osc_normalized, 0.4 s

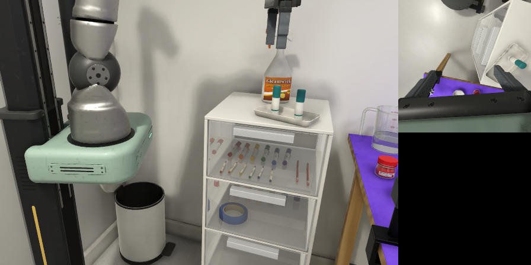R 465 29 1128, 0 0 -100, 0 100 0, 110. Base. Camera 304 -711 1172, -2 94 -35, 100 3 1

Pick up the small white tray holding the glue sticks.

[0.000, 0.000, 0.000, 0.000, 0.000, 0.000, -1.00, -0.121, -0.345, 0.388]
